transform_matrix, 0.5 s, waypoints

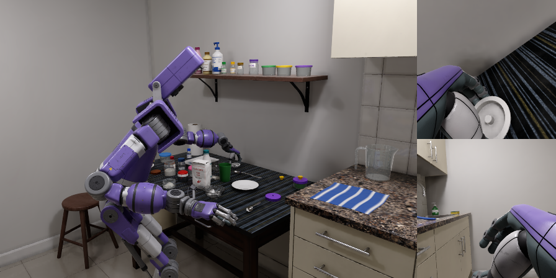R 321 -489 151, 81 -13 -58, 24 -82 52, 35, tips 15 22 124, 24 72 125, 6 72 125, -10 40 66. L 544 563 15, 0 0 -100, -82 -57 0, 61, tips 15 -9 124, 24 -85 125, 6 -83 125, -10 -40 61. Base. Camera 125 -1558 710, 11 97 -23, 99 -12 -2
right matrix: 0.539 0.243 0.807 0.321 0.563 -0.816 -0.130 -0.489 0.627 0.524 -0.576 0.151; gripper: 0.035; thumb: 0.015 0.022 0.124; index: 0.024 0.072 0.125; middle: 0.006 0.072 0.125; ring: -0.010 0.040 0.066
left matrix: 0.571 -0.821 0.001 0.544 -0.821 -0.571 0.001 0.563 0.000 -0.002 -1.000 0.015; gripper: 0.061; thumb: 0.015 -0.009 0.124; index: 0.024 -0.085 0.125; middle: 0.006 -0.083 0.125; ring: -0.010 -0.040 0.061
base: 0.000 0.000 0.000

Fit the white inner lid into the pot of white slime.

right ring: -0.010 0.040 0.065
left matrix: 0.543 -0.840 0.001 0.545 -0.840 -0.543 0.002 0.553 -0.001 -0.002 -1.000 0.051; gripper: 0.046; thumb: 0.015 -0.014 0.124; index: 0.024 -0.081 0.125; middle: 0.006 -0.081 0.125; ring: -0.010 -0.041 0.059
